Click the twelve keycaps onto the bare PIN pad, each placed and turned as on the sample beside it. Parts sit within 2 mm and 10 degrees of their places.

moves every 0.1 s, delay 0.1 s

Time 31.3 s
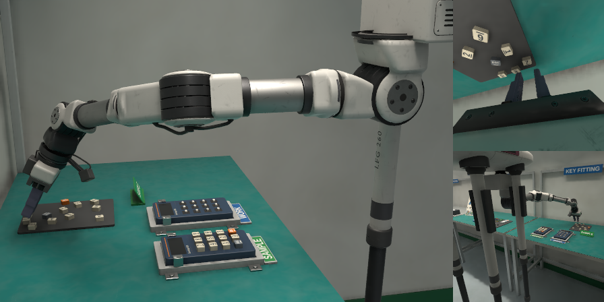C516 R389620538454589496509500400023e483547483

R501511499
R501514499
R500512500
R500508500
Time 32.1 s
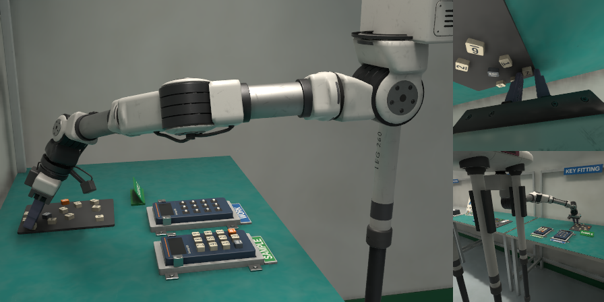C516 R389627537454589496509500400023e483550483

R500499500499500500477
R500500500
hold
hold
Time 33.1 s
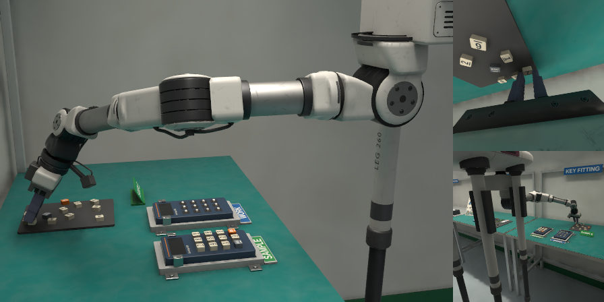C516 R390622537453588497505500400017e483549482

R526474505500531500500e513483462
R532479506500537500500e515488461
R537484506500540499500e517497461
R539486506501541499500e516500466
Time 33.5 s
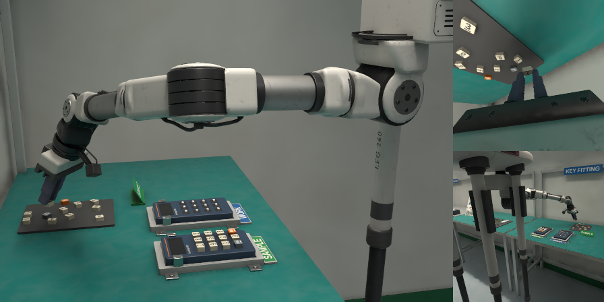C516 R401613539457588518460499408017e488542468

R540489507501541499500
R540491507501540500500
R541494507500540500500
R542495507500541499500e508514487
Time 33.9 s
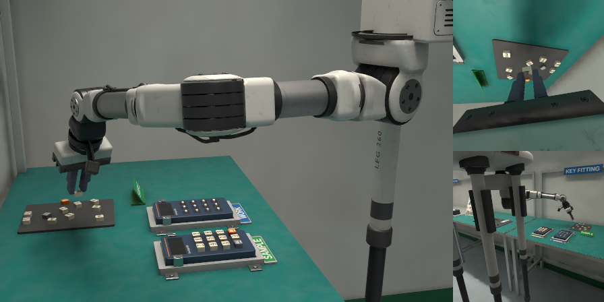C516 R418608542474588539417499444017e494544455

R542496507500541499500e505512492
R542497506501541499500e503513496
R543498506501541499500e501512499
R542498505500540499500
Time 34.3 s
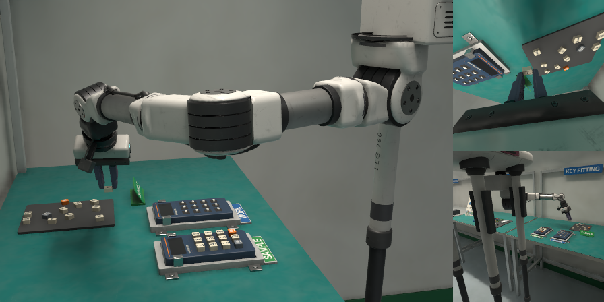C516 R435606544500588547400500500017e497550451

R542501505500540500500
R542501504500541500500e495505508
R542502504500541500500e494503510
R541503503500540499500e492502513
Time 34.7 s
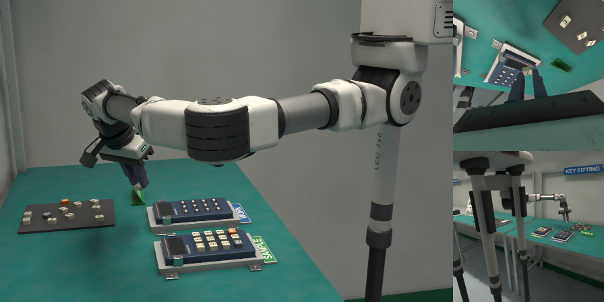C516 R453606546525589539416499555017e496553453

R541506504500540499500e492504514
R540509503500539500500e491504516
R536511503500534500500e492504515
R530513502500527500500
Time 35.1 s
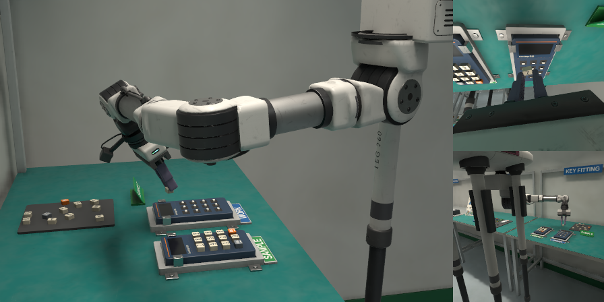C516 R470609548542588520459499591017e493554459

R519515501500517500500
R509514501
R503509501500502500500
hold
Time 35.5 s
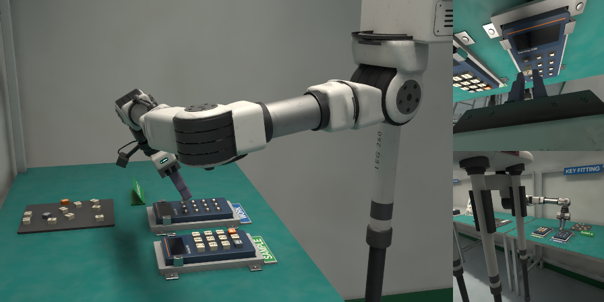C516 R477615548546588511478499598017e491557462

hold
hold
R500504500500499500500
R501508500
R501510499
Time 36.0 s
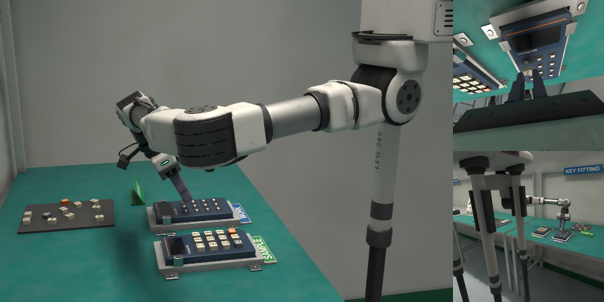C516 R477616548545588511478499598017e491558462

R500509499
R500507500
R500505501
R500503500
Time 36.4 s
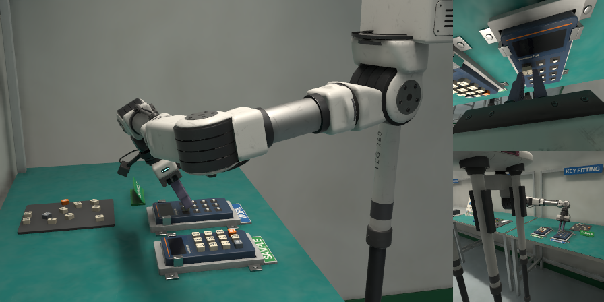C516 R477620548545588511478500598017e492560462

R500503500
R500504500e500499500
R500506500
R500507500
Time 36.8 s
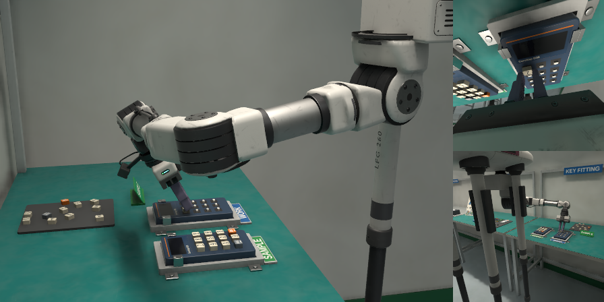C516 R477621548545589511478499598017e492561462

R500509500
R500511500
R500512500
R500513500
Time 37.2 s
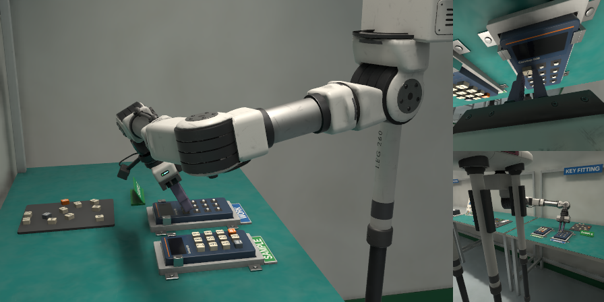C516 R477621548546588511478499598017e492561462

hold
hold
R501508500
R501503500
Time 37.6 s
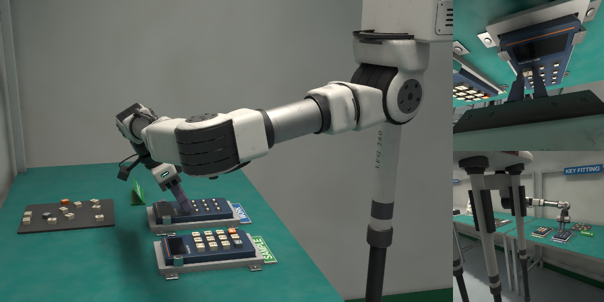C516 R477622548546588511478499598018e492562462

R501500500
R500498500500499500500
R500497500
hold
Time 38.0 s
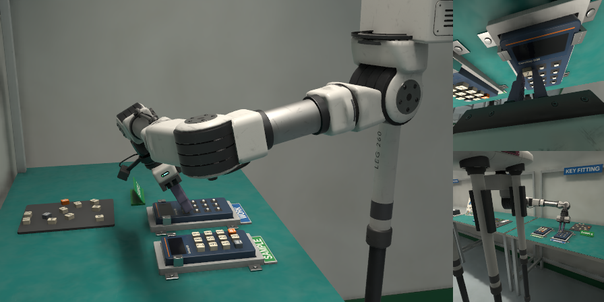C516 R477622548546588511478499598017e492562462

hold
R500500500
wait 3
R500500500500500500510
R500500500500500500503
hold
hold
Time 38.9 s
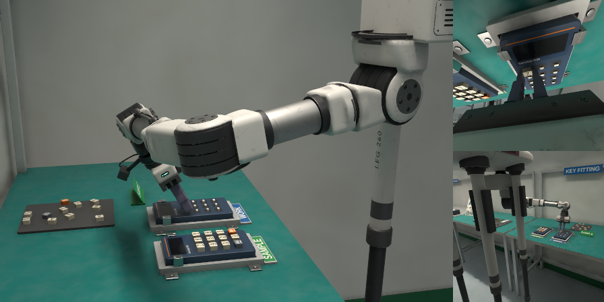C516 R477622548546588511478499598017e492562462

hold
hold
hold
hold
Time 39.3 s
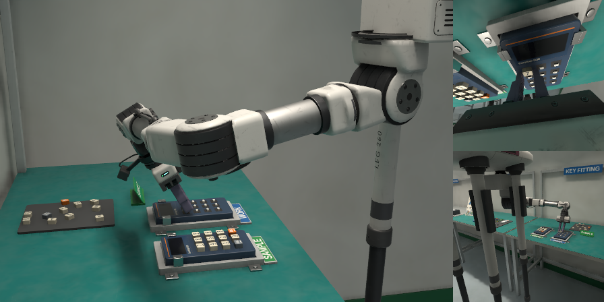C516 R477622548546588511478499598020e492562462

R500492500
R498484500500498500500
R489478500500489500500
R479478500500479500504e503489491
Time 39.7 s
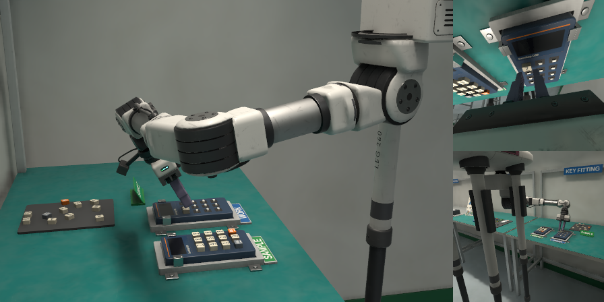C516 R476618548545588512475499597020e492561462

R470482500500470500500e505490488
R465486501500465500500e506494488
R462489501500462500500e507494487
R460491500500461500500
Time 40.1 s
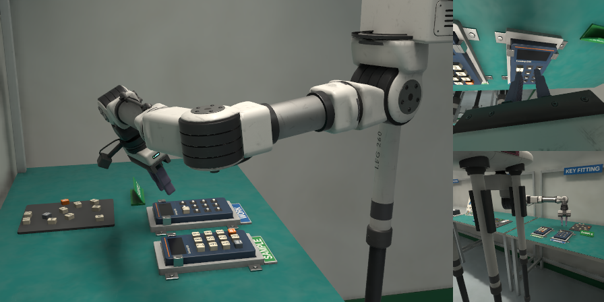C516 R463610548536588530436499577024e494557457

R460494500500461500500
R460495500500461500500e504494493
R460497500500462500500e504491493
R459497499500462500500e501489497
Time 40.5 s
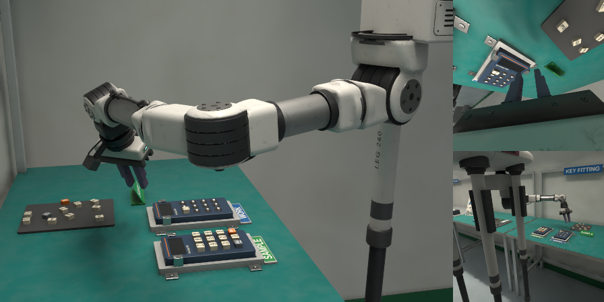C516 R449608548518588544407500538024e496555453

R459499499500461500500e500490499
R459498499500461500500e499487501
R460500498499461500500e495485506
R460501498499461500500e493483511
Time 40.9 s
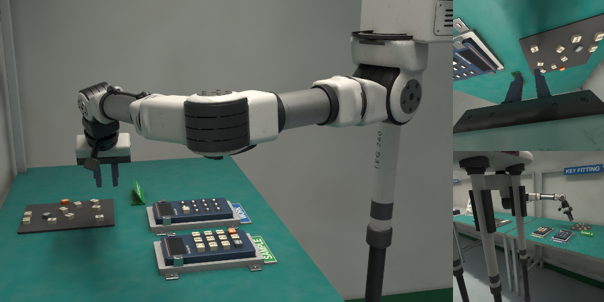C516 R429607548489588546403500476024e496550453

R460502498500461501500e491483515
R460502498500461501500e489484520
R460503497500461500500e487489525
R460505497500461500500e485492531
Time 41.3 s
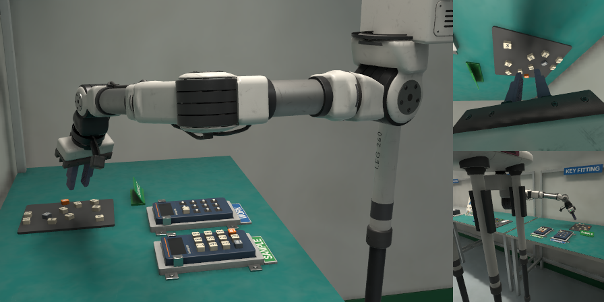C516 R413607547466588533430500428024e492544459

R460507497500461500500e484494537
R461507497500461501500
R463510497499461500500
R464513497499461500500
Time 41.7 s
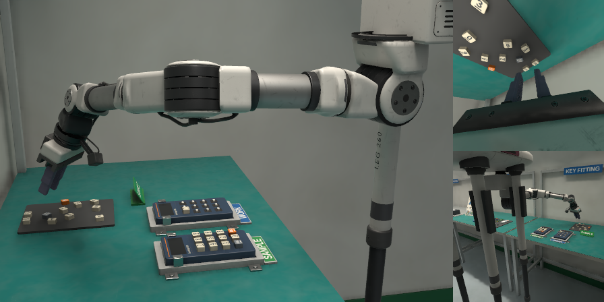C516 R396610546454588511479500402024e486542473

R469517498500466500500e489514552
R475519498500473501500e492515547
R485519498499484500500e497513534
R494516499499493500500
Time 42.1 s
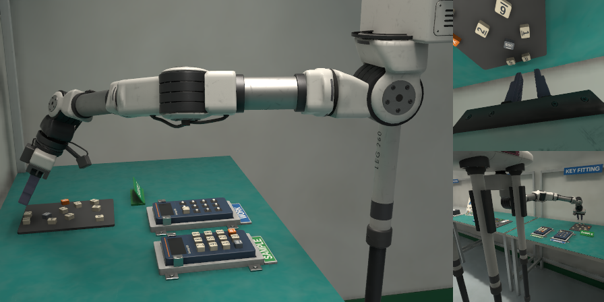C516 R384617545454588490523501403024e481547494

R499510499
hold
hold
hold
R501506500
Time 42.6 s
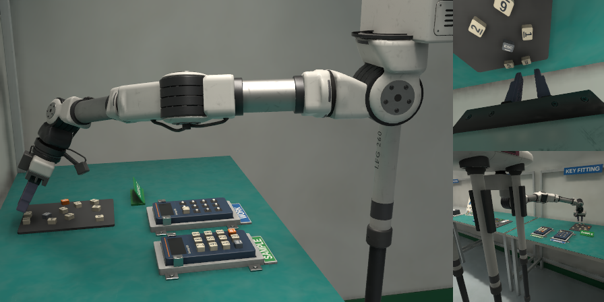C516 R383620544454588488525500403024e481550499

R501511500
R501514500
R500512500
R500509500
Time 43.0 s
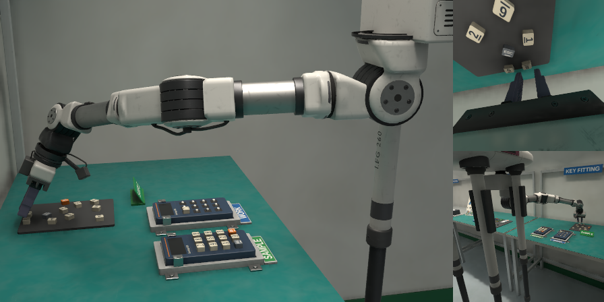C516 R383624544454588488525500403024e481552499

R500506500
hold
hold
R500500501501500500476
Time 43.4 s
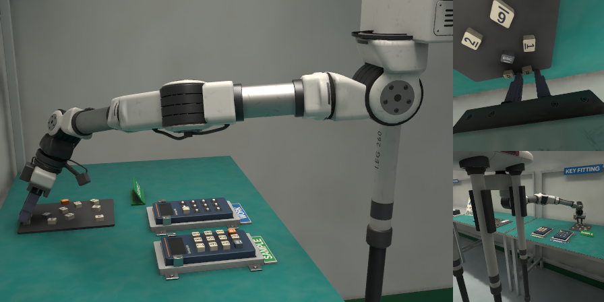C516 R383627544454588488525500403024e481554500

hold
R500500500
hold
hold
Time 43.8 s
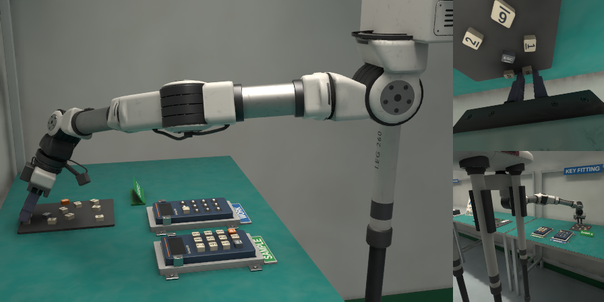C516 R383627544454588489525501403017e481554499

hold
R501493500
R502485500
R510477501
R520473502
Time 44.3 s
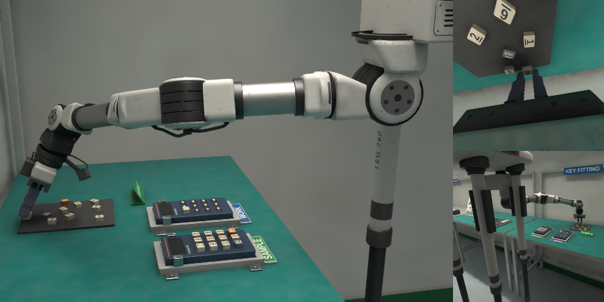C516 R384623545454588489525501403017e481552498

R533472503e503472472
R546475504e506468468
R557480505500501499500e508471467
R563485507e509475471
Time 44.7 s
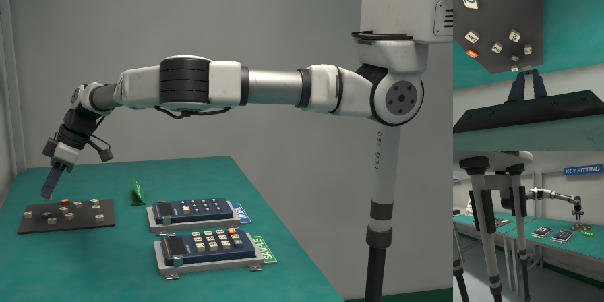C516 R400611546454588489525501403017e482541487

R566490507e509479476
R567493507e509482480
R567496507500501499500e508485484
R567499507e506489489
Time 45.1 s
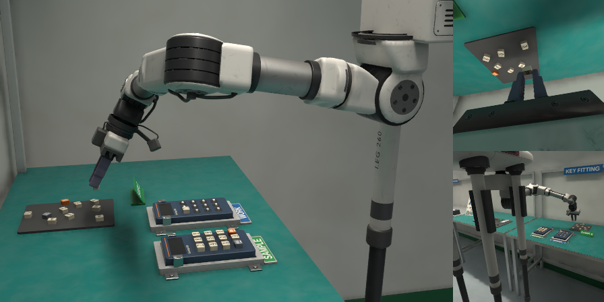C516 R427607549454588490524501403017e486532476

R567502507e504491493
R566505507500500499500e502494498
R562508507500501499500e500497501
R555511507e497503506
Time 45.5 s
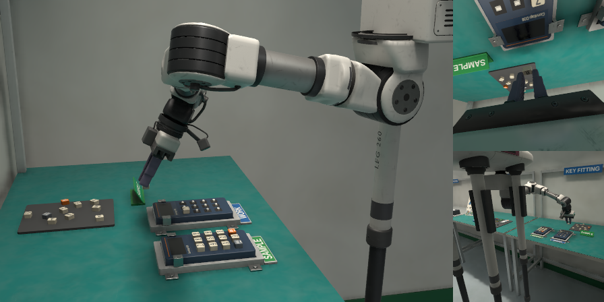C516 R454608552454588490523501403017e488528472

R545515506e495507509
R534518504e494511509
R519517502e496509507
R508515501
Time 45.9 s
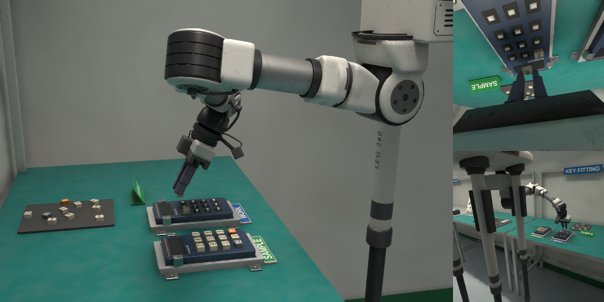C516 R471614554454588491522501403017e487530475

R502510501
hold
R500500500
hold
R500500500
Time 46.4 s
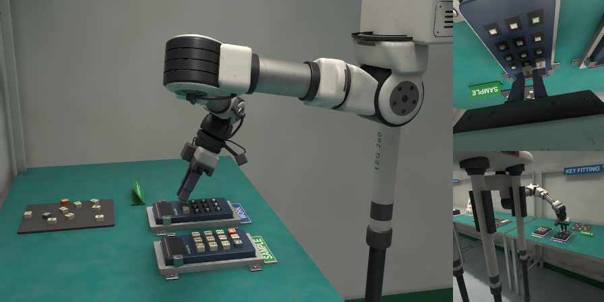C516 R472618554455589491522501403017e486533477

R500502501500501501500
R500505501500502501500
R500506501
R500505500
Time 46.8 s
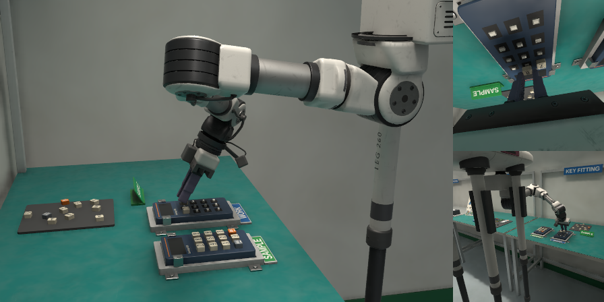C516 R472619555454588491521501402017e486533477

R500503500
R500503500
R500503500
R500503500
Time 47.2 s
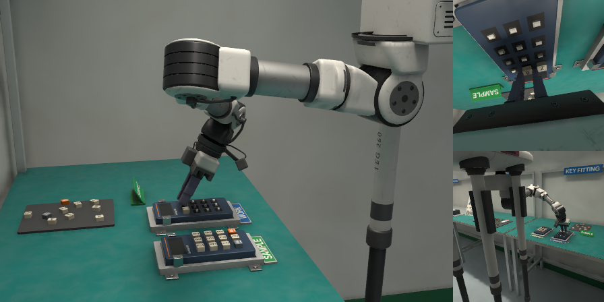C516 R472620555454588491521501402017e486534477

R500502500
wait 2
R500501501
R500500501500500500510
R500500501500500500503
hold
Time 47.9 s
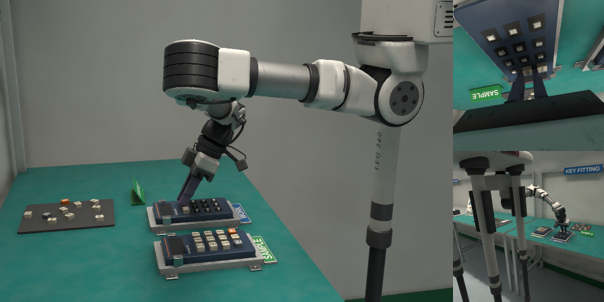C516 R472621555453588491521501402017e485535478

hold
R501500498500500500500
R500500500
hold
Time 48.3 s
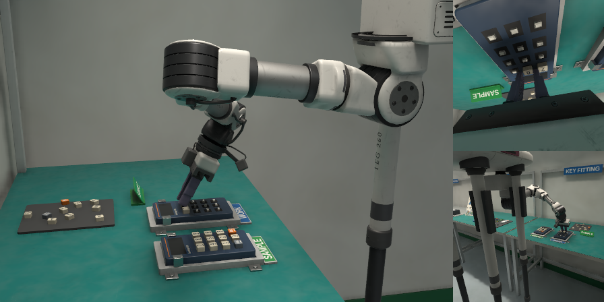C516 R472621555453588491520501402020e485535478

hold
hold
R500498500
R500496500
R500494500
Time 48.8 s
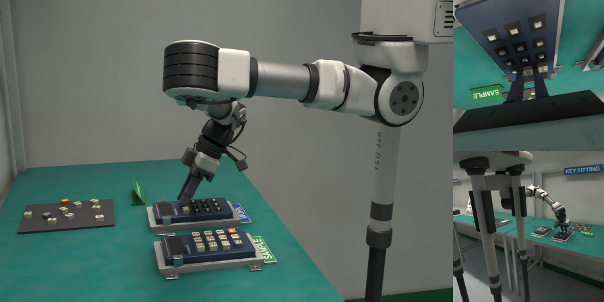C516 R472621555453588492520501402020e485535477

R499495499
hold
hold
R500500500500500500480
